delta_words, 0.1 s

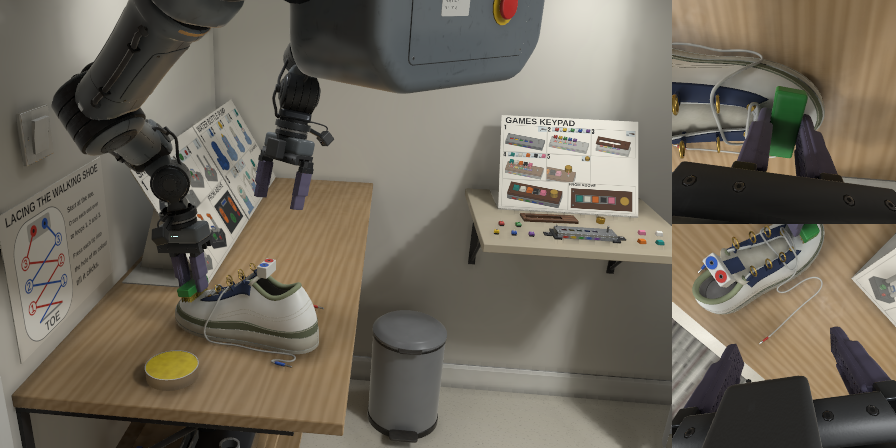R -101 409 1195, -17 97 -19, -75 0 67, 94. L -259 561 1105, 16 99 -5, -93 17 34, 27. Base. Camera 648, 1 36 93, 100 -3 0

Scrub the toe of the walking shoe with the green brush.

R right 1 L right 5 down 3 away 11 tipaway 0 close 27 B500500500
